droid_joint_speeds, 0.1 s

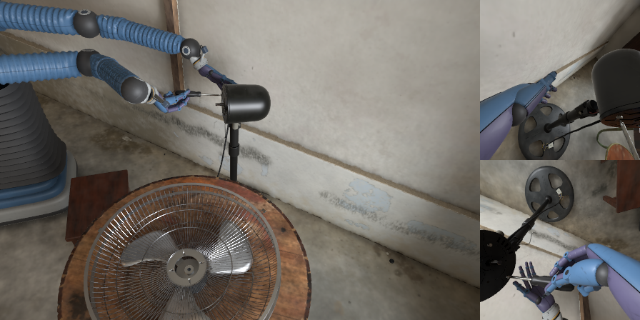R joints 93 -22 69 99 -26 -116 107, 908 -415 844, 89 46 -8, -17 16 -97, 17, tips 16 27 144, 23 56 142, 7 61 143, -9 36 58. L joints 106 -14 -92 24 108 -41 71, 1046 -357 763, -11 -87 -49, -88 -15 45, 5, tips 62 -120 84, 26 -137 132, -5 -143 138, -21 -132 135. Torso joints 125. Camera 765 -1476 1616, 23 65 -73, 96 -29 5

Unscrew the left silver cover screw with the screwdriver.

[0.00, 0.00, 0.00, 0.00, 0.00, 0.00, 0.00, 0.98, 0.000, 0.000, 0.000, 0.000, 0.000, 0.000, 0.000, 0.000, 0.000, 0.000, 0.000, 0.000, 0.00, 0.00, 0.00, 0.00, 0.00, 0.00, 0.00, 0.96, 0.000, 0.000, 0.000, 0.000, 0.000, 0.000, 0.000, 0.000, 0.000, 0.000, 0.000, 0.000, 0.000]
